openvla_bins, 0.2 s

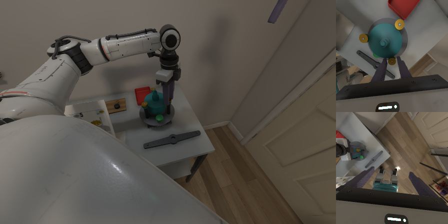R 237 -134 159, 0 67 74, 82 43 -38, 128. L 3 -62 546, 0 67 74, 44 -67 60, 37. Base. Head 35 48. Camera 1363, 0 -67 -74

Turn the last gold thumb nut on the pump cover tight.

128 128 128 128 128 128 255 128 128 128 128 112 108 28 128 128 128 128 128
